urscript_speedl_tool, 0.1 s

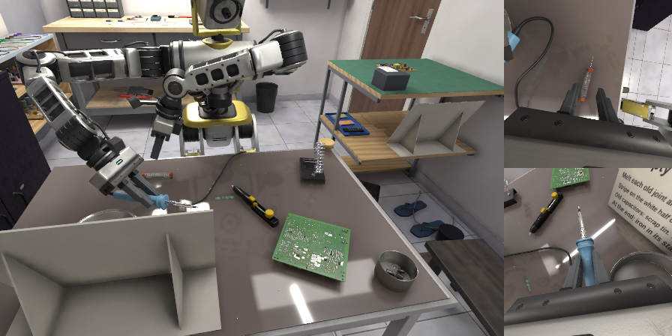R -225 445 507, 69 70 -17, -25 0 -97, 19. L -259 425 691, -38 92 -3, -10 -1 100, 32. Base. Camera 1242, 2 57 82, 100 -3 0

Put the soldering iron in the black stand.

speedl(in_tool([0.000, 0.000, 0.000, 0.00, 0.00, 0.00]), a=5) # right
rq_move(255) # right
speedl(in_tool([-0.051, -0.027, -0.106, 0.06, 0.12, -0.68]), a=5) # left
rq_move(180) # left
set_base([0.000, 0.000, 0.00])
